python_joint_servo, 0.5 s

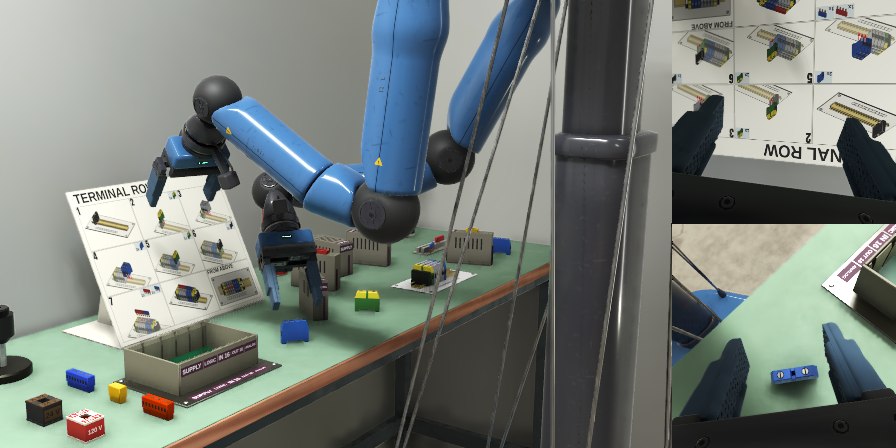R joints -35 20 66 43 -100 74, 335 149 81, -58 41 -71, 59 81 -1, 62. L joints 9 -1 125 19 -86 -24, 532 216 247, 63 -23 -74, 34 94 0, 94. Torso joints 677. Base. Camera -564 1248 490, 59 -79 -20, -80 -60 0
right.servo_j([-0.618, 0.343, 1.147, 0.744, -1.746, 1.291])
right.gripper.move(0.062)
left.servo_j([0.161, -0.017, 2.179, 0.330, -1.500, -0.419])
left.gripper.move(0.094)
torso.move(0.677)
base.move(0.000, 0.000, 0.000)

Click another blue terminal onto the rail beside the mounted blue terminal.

right.servo_j([-0.622, 0.353, 1.098, 0.742, -1.711, 1.261])
